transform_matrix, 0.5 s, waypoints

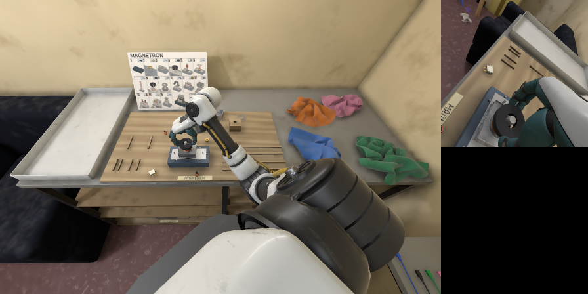R 464 -222 137, -2 1 -100, 66 75 -1, 47, tips 15 15 124, 24 77 126, 7 78 125, -10 43 56, -22 42 51. Base. Head -41 53. Camera 48 -52 677, 45 -39 -80, -65 -76 0
matrix: -0.754 0.657 -0.023 0.464 0.657 0.754 0.008 -0.222 0.022 -0.009 -1.000 0.137; gripper: 0.047; thumb: 0.015 0.015 0.124; index: 0.024 0.077 0.126; middle: 0.007 0.078 0.125; ring: -0.010 0.043 0.056; little: -0.022 0.042 0.051
base: 0.000 0.000 0.000
head: -0.710 0.926

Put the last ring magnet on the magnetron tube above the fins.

matrix: -0.753 0.657 -0.022 0.464 0.657 0.754 0.008 -0.222 0.022 -0.009 -1.000 0.119; gripper: 0.033; thumb: 0.016 0.032 0.121; index: 0.023 0.068 0.124; middle: 0.006 0.069 0.123
head: -0.709 0.926
